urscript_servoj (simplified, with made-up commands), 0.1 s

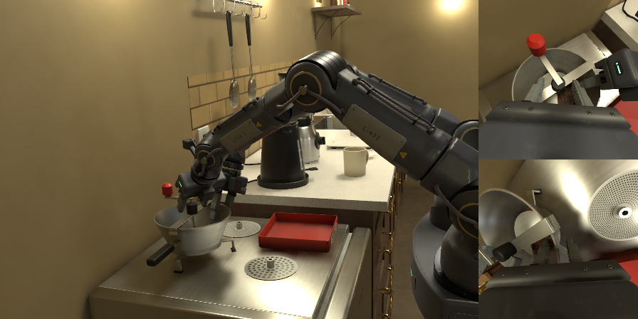R joints -13 63 -24 57 26 54 16, 674 -111 83, 18 34 -92, -43 -82 -38, 32. L joints -21 61 -10 63 14 24 143, 711 -33 143, 52 -41 -75, -62 -79 0, 55. Torso joints 568. Base. Camera 178 973 516, 36 -91 -23, -93 -35 -6
right: servoj([-0.2218, 1.1014, -0.4111, 0.9927, 0.4452, 0.9399, 0.2765])
right: rq_move(181)
left: servoj([-0.3597, 1.0626, -0.1690, 1.1051, 0.2514, 0.4266, 2.4947])
left: rq_move(127)
set_torso([0.568])
set_base([0.000, 0.000, 0.0000])

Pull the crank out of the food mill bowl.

right: servoj([-0.2205, 1.1057, -0.4095, 0.9914, 0.4460, 0.9350, 0.2760])
left: servoj([-0.3592, 1.0706, -0.1688, 1.0986, 0.2525, 0.4241, 2.4945])
